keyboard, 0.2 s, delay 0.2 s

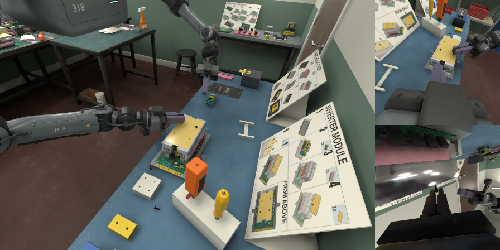R -7 460 576, 95 15 26, -27 -1 96, 8. L 91 408 697, -14 50 -85, -99 0 16, 0. Base. Camera 584, 3 65 76, 100 -4 0

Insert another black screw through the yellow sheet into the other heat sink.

R> f1 x2
